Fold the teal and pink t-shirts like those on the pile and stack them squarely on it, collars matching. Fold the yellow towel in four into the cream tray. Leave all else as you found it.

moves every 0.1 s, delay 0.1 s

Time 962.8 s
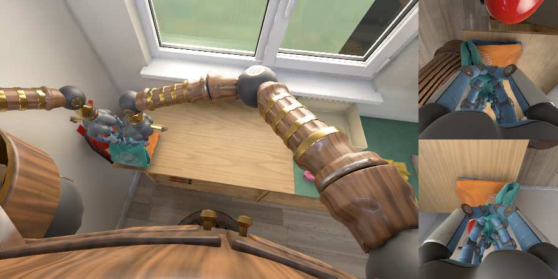C562 R425695353480598503424486437011t500490679i513503680m500520676r484503678e539594337 L395694355510600500438506578009t500510678i512498680m499481675r484497678e342557289

R504509512502501505500t500514492i479497487m500488494r519497489e502503500 L504509512502500506500e503525509
R503510511501500504500t500512493i480497488m500490495r517497490e504511497 L503511512502500505500e504523509
R502510511502500503500 L502510512502501504500
R502512510502501503500 L503511512502501503500
R502512511502501502500 L502512511502500503500
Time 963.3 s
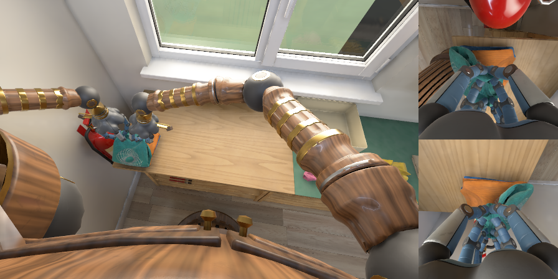C562 R426702361471596507425482437011t500490679i513503680m500520676r484503678e543599336 L396701364500600503438497578009t500510678i512498680m499482675r484497678e345568297

R503512511502501502500 L502512510502500503500
R502512509502500502500 L502512509502500503500
R502513508502500502500 L502512509502501502500
R502513507 L501513508
R501513507501501500500 L501514507
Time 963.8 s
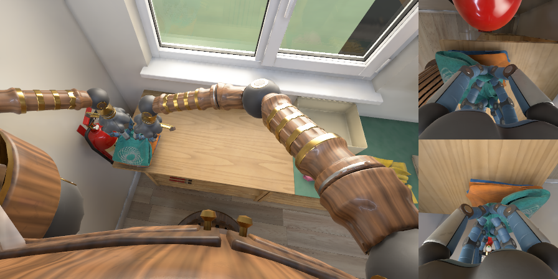C562 R426710367468594509425481437011t500490679i513503680m500520676r484503678e542605334 L396709370496600506439493579009t500510678i512498680m499482675r484497678e348574302

R501514507501501500500e489507494 L501515507502500500500
R501515505502501500500e489506494 L502515506
R501514504e489507494 L501513505e504521499
R501512502 L501512503e502527493
R501510502 L501510501e502521495
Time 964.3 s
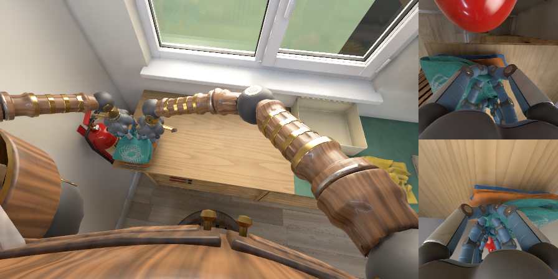C562 R427718371469594511424482438011t500490679i513503680m500520676r484503678e538608331 L396717374496600507439492579009t500510678i512498680m499482675r484497678e350584302

R501508500t500513492i479497487m500488494r519497489 L501509500
R501509500t500516490i475497484m500484491r523497486 L501509501
Rt500518489i472497481m501481489r526497483
Rt500520487i469497478m501478487r529497480
Rt500522485i466497475m501475484r532496477
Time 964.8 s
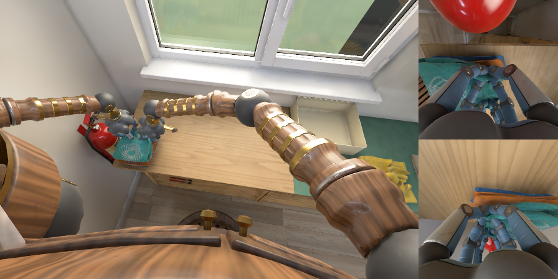C562 R426719373468594511424482438010t500490678i512503679m499520675r484504678e537609333 L395718376496600508439491579009t500510678i512498680m499482675r484497678e350586303

Rt500524483i463497472m501472481r535496474
hold
Rm501472482
Rt500524483
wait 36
L501508499
hold
hold
hold
hold
hold
hold
hold
hold
hold
hold
hold
hold
hold
hold
hold
R501505500t500521485i467497475m501475484r532496477 L501505500t500478485i466502474m501525484r532503477
R502503500t500503494i487497488m501490493r513496489 L500502500t500495493i486502487m501510493r514503489
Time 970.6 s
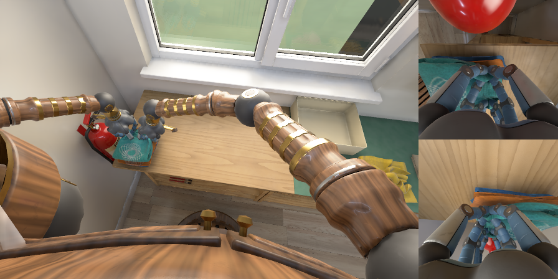C562 R426719373468594511424482438009t500491678i512503679m499520675r484504678e537609332 L395718376496600508439491579009t500510678i512498680m499482675r484497678e349586303

R502501499t500479502i514497498m501509502r489496499 L500500500t500515499i515502498m501490502r489503499
R503498499t500473502i525497500m501518504r478497501 L500497499t500522500i525502499m500481504r478503501
R503497498t500480501i528499503m500520506r476498503 L500496498t500526502i527500502m500478506r476502503
R504498497t500480501i517500503m500517504r485500502 Lt500516502i518500502m500480505r480501503
Rt500486500i509500502m500507501r495500501 L500499498t500506501i506500501m500485503r494500501
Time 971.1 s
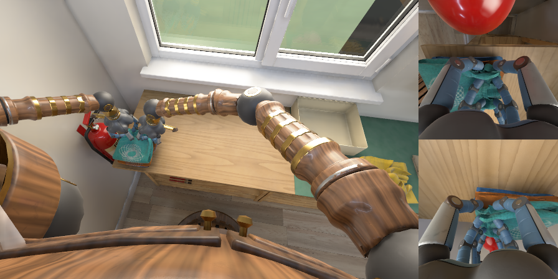C562 R427718372469594511424482438046t500468678i531500677m500534678r466500678e540608332 L396717374496600507439492579045t500533678i533500678m500468677r467500678e350584301

R503500497t500496501i507499502m500501500 Lt500499500r501500500
R503500498t500501500i501499501m500495499r503500499 L499500499i498500500m500492502
R504500498t500513496i486499495m500481493r517500493 Lt500499500m500495502
Rt500521491i473500487m500470485r529500486 L500500499i499500500m501497502r501500500
R503499499t500522490i470500484m500470484r530500484 L500500499r501500500
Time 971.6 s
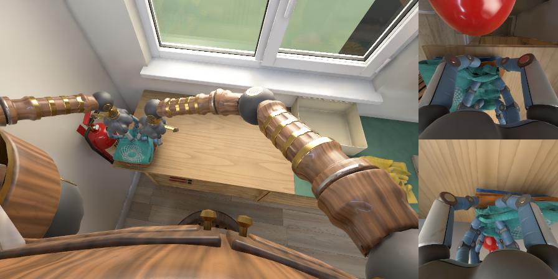C562 R429718371469594511424482438044t500465676i528500675m500529675r471500675e541608332 L395717375496600507439492579061t500538679i538500679m499458679r461500679e350584301

R503499498t500493505i515500507m500515507r485500507 Lm501499501
Rt500484508i527501511m501527512r473501512 L499501498
R502499498t500484507i529502510m501529511r470501511 Lm501500501
R502499498t500495502i510501503m500510503r490500503 L498501499m502501501
R503500498i507500503m500499500r501500500 Lm502502501
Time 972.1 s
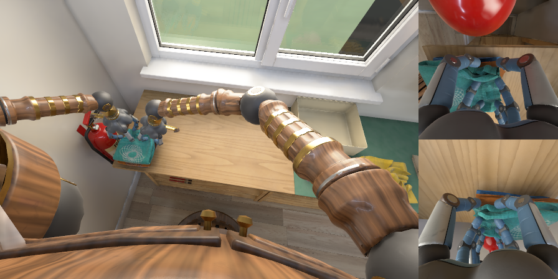C562 R429718371469594512424482438061t500461679i537501678m500542680r458500680e542608333 L395717375496600507439492579060t500538679i538500679m499458680r462500679e349584301

R503501498t500501500m500495499 L499500499m503502500
R503500498i505499502r503500499 L498500499m503503500
R503500498m500498499
Ri503499501 Lm502503499
hold
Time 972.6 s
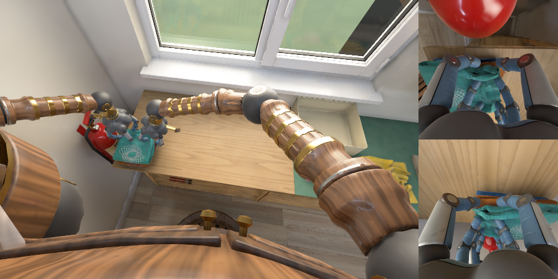C562 R430718371469594511424482438056t500462679i539501679m500538679r462500679e543608333 L394717375496600507439492579058t500538679i538500679m500461680r462500679e349584300

Ri502498501
Lm501502499
hold
Ri501499500
hold
Ri500499500
hold
Ri499500500 Lm500501500
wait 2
Ri498501499
Rt500501500m500499500r501500500 Lt500499500
R501493499t500505500i494501500m500495500r505500500 L501494499t500495500i495500500m500505500r505500500
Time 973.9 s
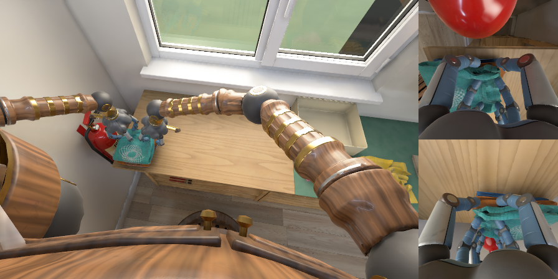C562 R430718371469594511424482438056t500462679i539499679m500537679r462500679e543608333 L394717375496600507439492579056t500538679i538500679m501463679r462500679e349584300

R503484499t500505500i491501500 L501484499t500495500
R506475498t500505500i495500500m500495500r505500500e507486508 L502475499t500495500i495500500r505500500
R509469497499500499500t500505500i494500500m500495500r506500500e510482509 L504469498500501500500t500495500i495500500m499505500r505500500
R517465497497501498500t500501499i498500499m500498499r502500499e516481510 L511466498498501499500t500496500i495500500r505500500
R527464496496501497500t500508497i487500495m500488495r512500495e522480511 L520464498496502498500t500496499i494500498m500506498r506500498
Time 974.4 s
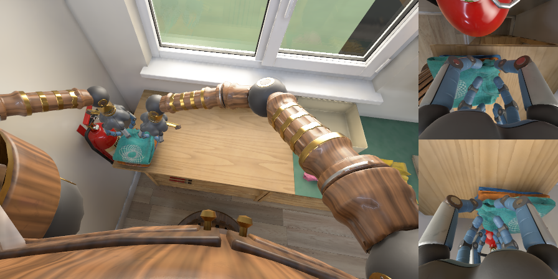C562 R434706370470595511423483438042t500470679i530500679m500531679r469500679e551600338 L395706374496600507439492579042t500530679i531500679m500469679r469500679e347575299

R535467497495501496500t500502500i498500500m500498500r502500500e526480510 L528467498495502498500t500489495i484500493m500516493r517500493
R540472497495501495500t500506498i491500497m500491497r509500497 L532471498495502498500t500500501i500500501m500501500r501500500
R541477496496501496500t500512494i483500491m500483491r518500491 L533477498497502498500t500503501i504500502r496500502
R541481496497501497500t500498502i504500502m500503502r497500502e531488504 L533482498498501498500t500505502i507500503
R542485495498500497500t500493504e531487503 L533485498m500497502
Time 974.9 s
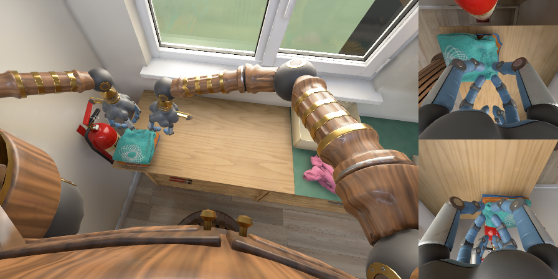C562 R451692369476597506421483441021t500478675i518500674m500519674r481500674e565591341 L409691374499600501442499581032t500526678i525500678m500475677r475500677e349568305

R544486495499499497500t500492504i513500506m500512506e534488501 L535487497500500499500e510498518
R546488495499500497500e535490499 L537488498500500498500e512499519
R547489495499500497500e536490497 L539488499
R548490495499500497500e537490495 L538489499
R548491496499500497500e535490494 L539491498500500499500
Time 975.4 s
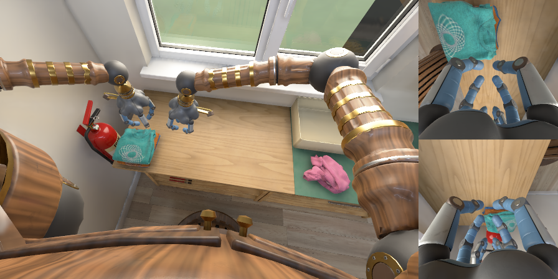C562 R478684366481598504420487442036t500472679i528500679m500528679r472500679e591583341 L430683373502600500442501581036t500528679i528500679m500472679r472500678e356566317

R548492496499499497500e536490492 L539492498500500498500
R548494495499499497500e537491490 L539493499
R548494495499500497500e536490489 L538493499500500499500
R548495496e534490488 L537494499500500499500
R547495496499500498500 L536495499499500498500
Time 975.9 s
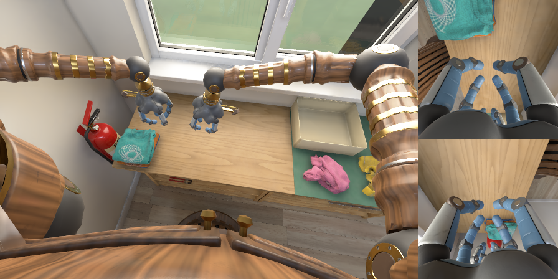C562 R501681365485599504420490441036t500472679i528500679m500528679r472500679e608578336 L449680373504600500442502581036t500528679i528500679m500472679r472500678e363568326

R547496496499500498500 L536496499
R546497496499500498500e531491484 L536496499500500499500
R547497497 L535497498
R547496498500500498500 L534497499500500499500
R547497497e529492480 L535497499
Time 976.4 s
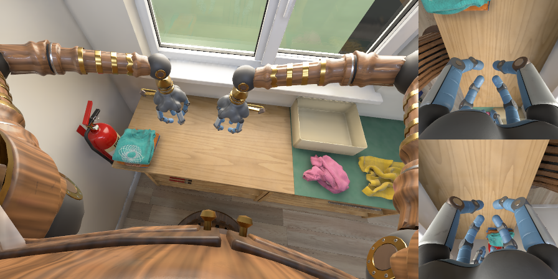C562 R529679363488599503419491442036t500472679i528500679m500528679r472500679e631572324 L470678373506600499442504581036t500528679i528500679m500472679r472500678e376573338

R546497497499500498500e526490481 L535497500
R547498498e526491479 L534497499500500499500e526505518
R544498498e524493479 L532498499e523505515
R540498498500500499500 L529498500501500499500e521505513
R534499498500500498500 L524499500e519505511
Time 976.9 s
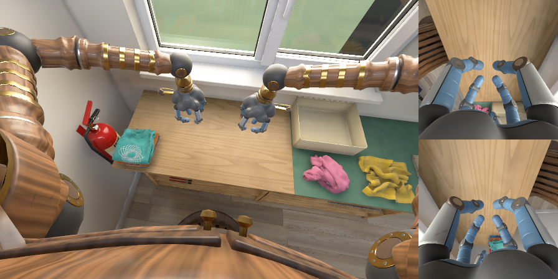C562 R552678363489599502419492442036t500472679i528500679m500528679r472500679e643567314 L487677373507600498442505581036t500528679i528500679m500472679r472500678e387575346

R526499499 L518499499500500499500e517504509
R515499499 L510499499
R505499499 L503499499
hold
L499500499
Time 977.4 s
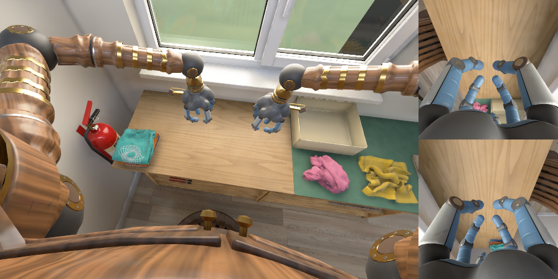C562 R564677363491600502419494442036t500472679i528500679m500528679r472500679e649565307 L495677374508600499442506581036t500528679i528500679m500472679r472500678e393576349

hold
R500500499
hold
R499500499 L499499499
R499500499
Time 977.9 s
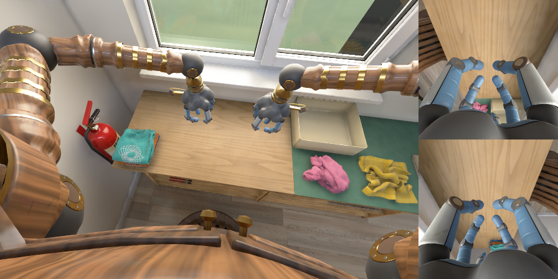C562 R564678363491600502419494442036t500472679i528500679m500528679r472500679e649565308 L495677374508600499442506581036t500528679i528500679m500472679r472500678e393576349

hold
L499500499
hold
B500499500
B500494500
B500486500
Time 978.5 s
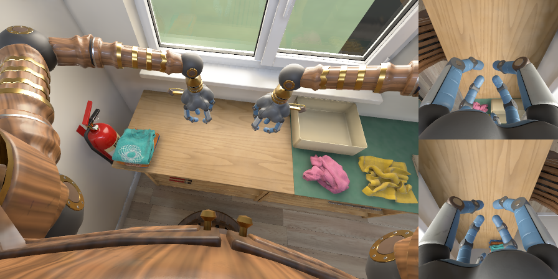C562 R564678363491600502419494442036t500472679i528500679m500528679r472500679e650565308 L495677374508600499442506581036t500528679i528500679m500472679r472500678e393576349

B500476500
B500466500
B500458500
B500451499
B500446499
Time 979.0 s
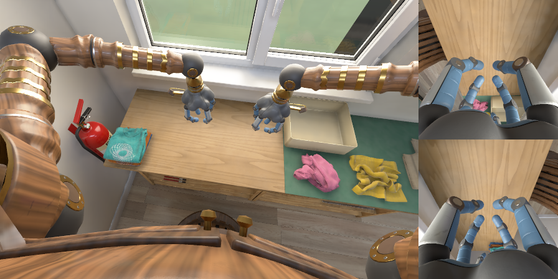C562 R565678363491600502419494442036t500472679i528500679m500528679r472500679e654565307 L496677374508600499442506581036t500528679i528500679m500472679r472500678e397576349

B500443500
B500441500
B500440500
B500440500
B499442499
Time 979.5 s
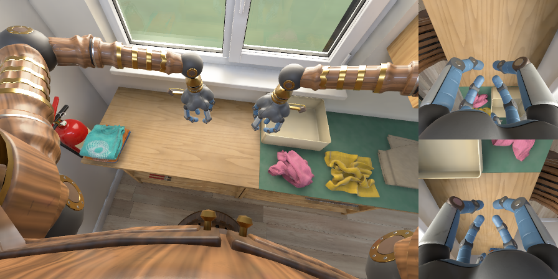C562 R564678363491600502419494442036t500472679i528500679m500528679r472500679e653565307 L495677374508600499442506581036t500528679i528500679m500472679r472500678e396576349

B499446499
B500451500
B500458500
B500466500
B500474500
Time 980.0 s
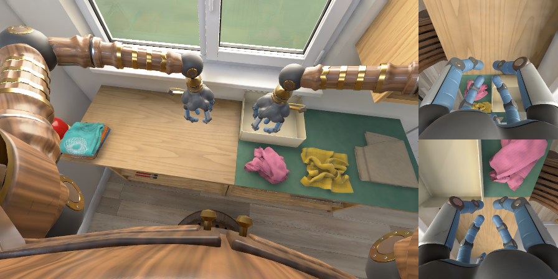C562 R563678363491600502419494442036t500472679i528500679m500528679r472500679e649565308 L494677374508600499442505581036t500528679i528500679m500472679r472500678e393576349

B500484500
B500493499
hold
hold
hold
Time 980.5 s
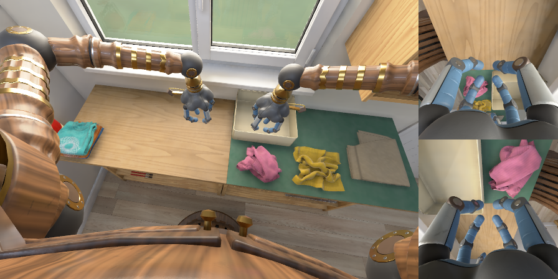C562 R563678363491600502419494442036t500472679i528500679m500528679r472500679e649565308 L494677374508600499442506581036t500528679i528500679m500472679r472500678e392576349

hold
hold
R505499497 L507500493t500505500i505500500m500495499r495500500
R508498495 L512502487m500495499
R512498493 L517504482500500499500m500496500
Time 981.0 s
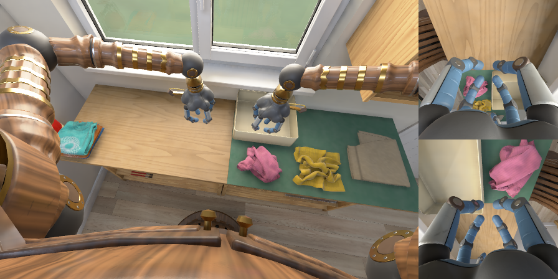C562 R565678363491600502419494442036t500472679i528500679m500528679r472500679e650565307 L496677373508600499442506581039t500529679i529500679m500471679r471500678e393576349

R515498492 L521506479
R517498491 L525508476500500499500
R518498491 L527510475e522512508
R518498491 L527512475500500499500e524512508
R518498492 L526513475
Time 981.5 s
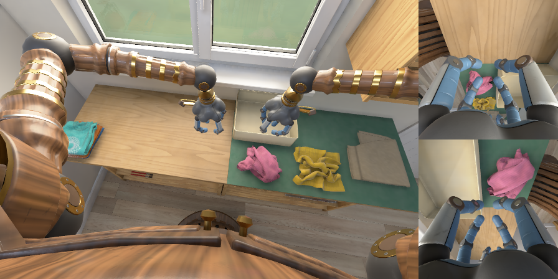C562 R573677359491600502419494442036t500472679i528500679m500528679r472500679e656564300 L508682362509600499442507581046t500533679i533500679m500467679r467500678e402582353

R517498492e507495490 L525514475499499498500
R516498492 L524515477
R516498492 L523516477500500499500
R516498493 L524517478
R516498493 L524519478500500498500
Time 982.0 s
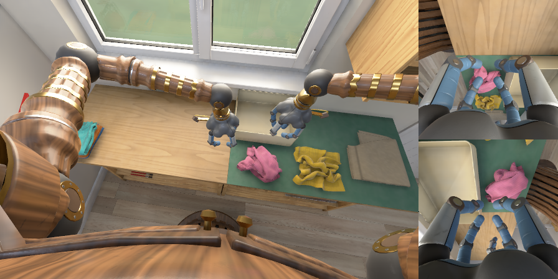C562 R583676355491600502419494442036t500472679i528500679m500528679r472500679e661561292 L522690349511599498441508581046t500533679i533500679m500467679r467500678e414591355

R516498493 L524522478
R515498494 L523524479500500498500e525520498
R514499494 L521526480
R513499494 L519527482500500498500
R511498494 L517529485
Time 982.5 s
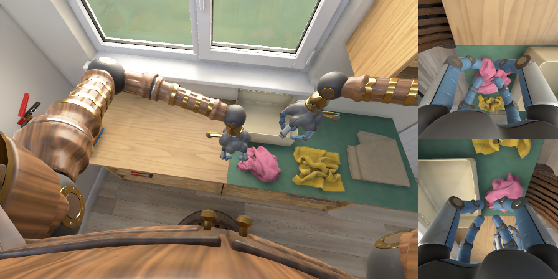C562 R593676352491600502419494442036t500472679i528500679m500528679r472500679e666559283 L537705337513599497442510581046t500533679i533500679m500467679r467500678e430606354

R510497495e502496495 L514531488
R508498496 L511530491
R505498497 L505518495
L500505498501500499500
hold
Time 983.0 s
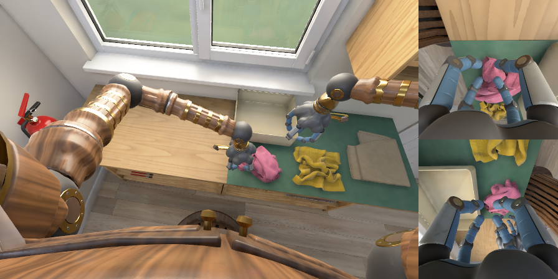C562 R597675350491600502419494442036t500472679i528500679m500528679r472500679e667557280 L543718333514599497442511581046t500533679i533500679m500467679r467500678e436614351

L498499499500500499500
L499499499
hold
hold
R498499499
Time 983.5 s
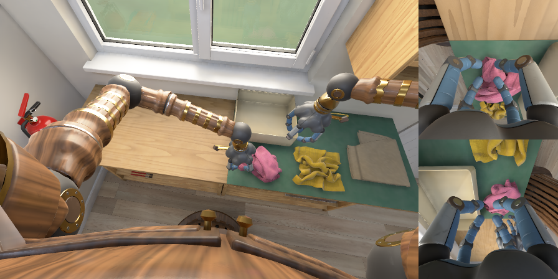C562 R598675350491600502419494442036t500472679i528500679m500528679r472500679e667557280 L543718333515599497442511581046t500533679i533500679m500467679r467500678e436614351

R497499499
hold
hold
hold
L501508498500500501500
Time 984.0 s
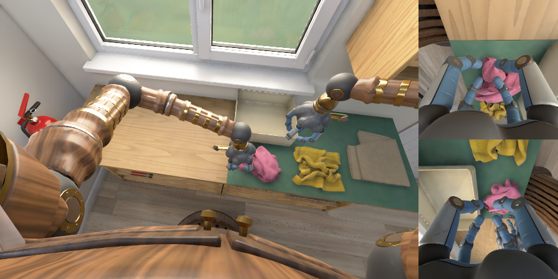C562 R597675350491600502419494442036t500472679i528500679m500528679r472500679e667557280 L543718333515599497442511581046t500533679i533500679m500467679r467500678e436614351

L502517497500500502500
L501520498e511507497
L500517500
L499513499
L498510499
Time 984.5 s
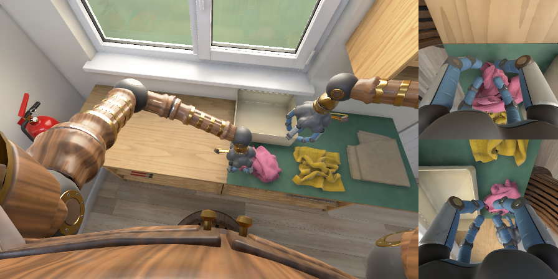C562 R597675350491600502419494442036t500472679i528500679m500528679r472500679e667557280 L544728332513599497442510581046t500533679i533500679m500467679r467500678e439618349

L498506499
hold
hold
R499499499 Lr499500501
Lt500496500i496500500m500505500r504500500
L499500499
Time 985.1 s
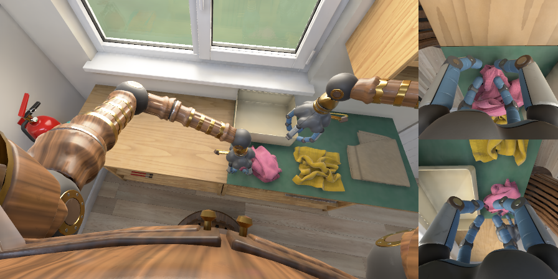C562 R597675350491600502419494442036t500472679i528500679m500528679r472500679e667557281 L544729332513599498442510581044t500532678i532500679m500468679r468500679e440618349

Lt500496500i496500500m500505500r505500500
Lt500496500i495500500m500505500r504500500
Lt500496500m500505500r505500500
Lt500496500i495500500m500505500r505500500
Lt500496500i495500500m500505500r505500500
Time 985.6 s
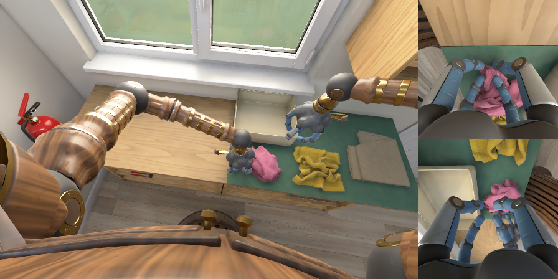C562 R597675350491600502419494442036t500472679i528500679m500528679r472500679e667557281 L544729332514599498442510581032t500526679i526500679m500475679r473500679e440619349

Lt500495500i495500500m500506500r506500500
Lt500495500i495500500m500506499r506500499
Lt500495500i495500500m500506499r507500499
Lt500495500i495500500m500506500r507500499
Lt500495500i494500500m500505500r507500499
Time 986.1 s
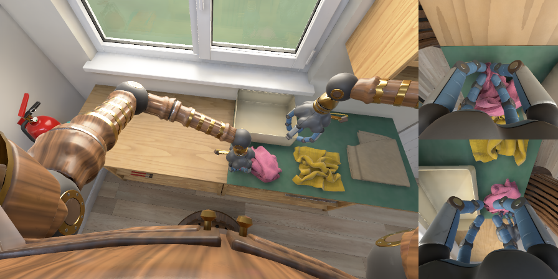C562 R597675350491600502419494442036t500472679i528500679m500528679r472500679e667557281 L544729332514599497442510581018t500519679i519500679m500482679r479500680e440619349

Lt500494500i494500500m500506500r507500499
Lt500494499i493500499m499507499r508500498
Lt500493499i492500499m499508499r503500498
Lt500498499i492500499m499509499
Li491501499m499510500
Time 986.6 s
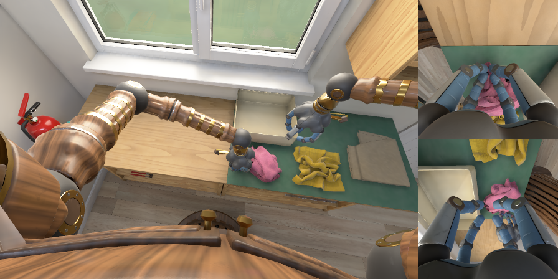C562 R597675350491600502419494442036t500472679i528500679m500528679r472500679e667557281 L544729332514599498442510581008t500515681i514499681m501487681r481500681e440618349

Li496501497m499510498
Lt500486493i482501488m499518487r517500491
Lt500477486i469500477m500531475r530500481
Lt500470480i459500468m500540464r539499471
Li460501469m499541466r537500473
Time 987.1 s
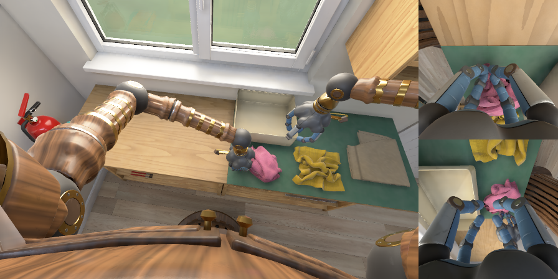C562 R597675350491600502419494442036t500472679i528500679m500528679r472500679e667557281 L544729332514599497442510581002t500512679i511498680m501490681r484500678e440618349

Lt500473482m499540467
Lt500474482
hold
L499501499
hold
hold
hold
hold
hold
hold
hold
hold
L499501499
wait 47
L496494501
L493485502
L491476504
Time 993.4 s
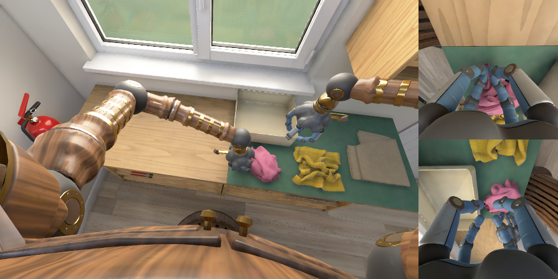C562 R597675350491600502419494442036t500472679i528500679m500528679r472500679e667557281 L543726333513599498442510581002t500512679i511498680m501490681r484500678e438617349

L489469505
L485465507501500500500
L484463509e483475510
L482463510501500500500e482473509
L481463511501500500500
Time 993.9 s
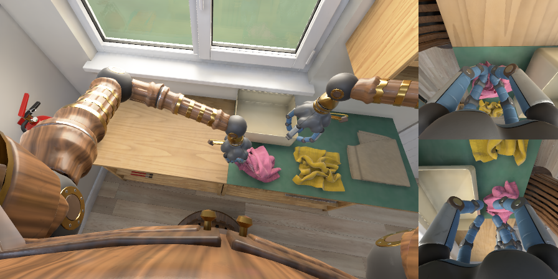C562 R597675350491600502419494442036t500472679i528500679m500528679r472500679e667557280 L535707337514599500442509581002t500512679i511498680m501490681r484500678e428605354

L480464512501500500500
L479465513502500500500
L479465513502500500500
L479465513502500500500
L479465514502500500500e478474501
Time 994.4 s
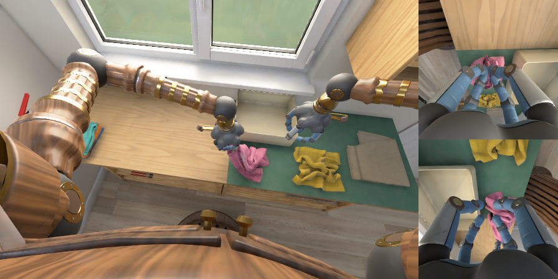C562 R597675350491600502419494442036t500472679i528500679m500528679r472500679e667558280 L526690344515599503442506581002t500512679i511498680m501490681r484500678e417595355

L479466514502500500500e478473500
L479466514502500500500e478471499
L479466514502500500500
L480465515503500500500
L479466515503499499500
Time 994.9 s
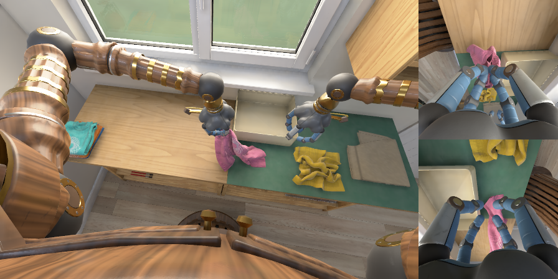C562 R597675350491600502419494442036t500472679i528500679m500528679r472500679e667557280 L514671353515599507442503581002t500512679i511498680m501490681r484500678e404579354

L479466515503499499500
L480466515503500500500
L480466516503500500500e482473492
L480466516502500500500
L480466516503500499500
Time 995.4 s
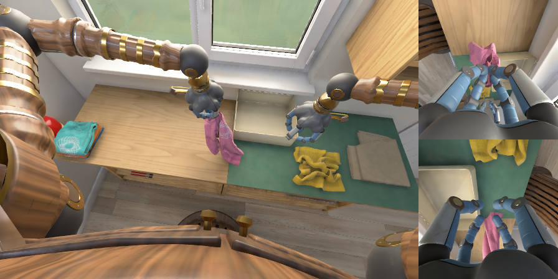C562 R597675350491600502419494442036t500472679i528500679m500528679r472500679e667557280 L504651362516598513441499581002t500512679i511498680m501490681r484500678e391565350

L481466516503500499500
L481467517503500500500
L481467518504499500500e484478488
L483470517504499499500e486481488
L485473515504500499500e488486489
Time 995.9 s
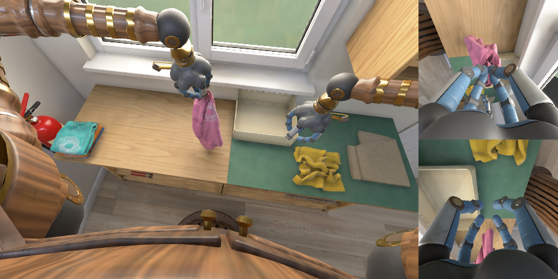C562 R597675350491600502419494442036t500472679i528500679m500528679r472500679e667557280 L493632373517596520440494580002t500512679i511498680m501490681r484500678e379551341

L488478512e491491492
L491484508502500500500e495493495
L495492504e498496498
hold
L499499499
